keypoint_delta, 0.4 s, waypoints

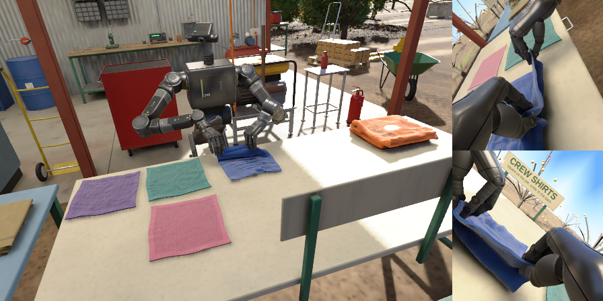R -68 652 1176, 25 88 -42, 45 -48 -75, 0, tips 15 40 124, 22 51 126, 3 48 126, -13 47 122, -28 49 109. L 81 652 1216, -8 100 -6, 82 10 57, 0, tips 14 -37 124, 21 -52 126, 4 -52 126, -13 -47 122, -28 -49 109. Base. Camera 1516, -3 48 88, 100 6 0

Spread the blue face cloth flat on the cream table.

R490529532500499497500498497t507542474i496474486m503487491r500500500l500500500 L489529527508500507514502514t507456474i497528486m501515492r500499500l500500500 B500500500
